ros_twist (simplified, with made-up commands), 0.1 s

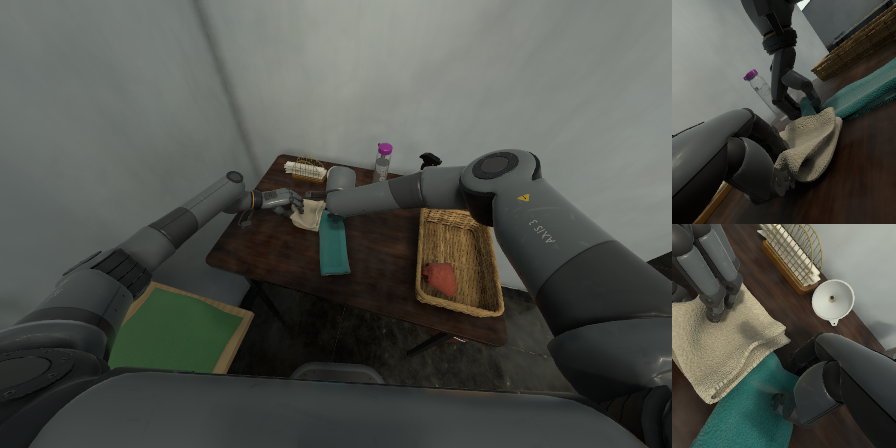R 620 30 735, -26 -2 -96, 96 4 -26, 7, tips 18 37 122, 25 61 124, 6 62 124, -14 58 121. L 638 172 739, 19 -43 -89, -38 80 -46, 9, tips 17 -37 122, 25 -62 124, 6 -62 124, -14 -58 121. Base. Head 3 53. Camera 125 4 1356, 60 3 -80, 5 -100 0

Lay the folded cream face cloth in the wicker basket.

right_twist: {linear: {x: -0.006, y: 0.002, z: 0.058}, angular: {x: 0.00, y: 0.00, z: 0.00}}
right_gripper: {position: 0.000}
right_thumb: {thumb_x: 0.000, thumb_y: 0.011, thumb_z: -0.001}
right_index: {index_x: 0.000, index_y: 0.000, index_z: 0.000}
right_middle: {middle_x: 0.000, middle_y: 0.000, middle_z: 0.000}
right_ring: {ring_x: 0.000, ring_y: 0.000, ring_z: 0.000}
left_twist: {linear: {x: -0.002, y: -0.008, z: 0.062}, angular: {x: 0.00, y: 0.00, z: 0.00}}
left_gripper: {position: 0.000}
left_thumb: {thumb_x: 0.000, thumb_y: 0.000, thumb_z: 0.000}
left_index: {index_x: 0.000, index_y: 0.000, index_z: 0.000}
left_middle: {middle_x: 0.000, middle_y: 0.000, middle_z: 0.000}
left_ring: {ring_x: 0.000, ring_y: 0.000, ring_z: 0.000}
cmd_vel: {linear: {x: 0.000, y: 0.000}, angular: {z: 0.00}}
head: {pan: 0.00, tilt: 0.00}
